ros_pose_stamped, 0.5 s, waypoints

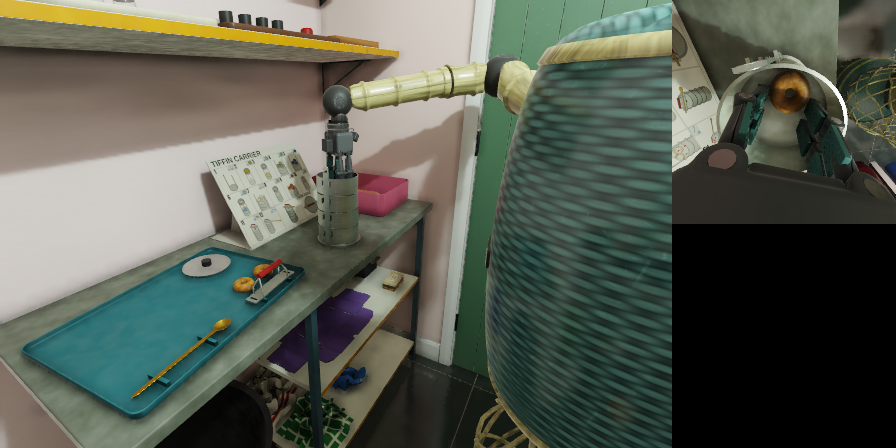R 654 -447 193, 0 0 -100, -83 55 0, 48. Base. Camera 192 504 471, 42 -83 -37, -90 -44 -3
pose: {position: {x: 0.6543, y: -0.4473, z: 0.1932}, orientation: {x: 0.472, y: -0.881, z: 0.000, w: 0.000}}
gripper: {position: 0.0479}
base: {forward: 0.0000, left: 0.0000, turn_left: 0.000}

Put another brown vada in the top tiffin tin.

pose: {position: {x: 0.6541, y: -0.4465, z: 0.1932}, orientation: {x: 0.472, y: -0.881, z: 0.000, w: 0.000}}
gripper: {position: 0.0629}
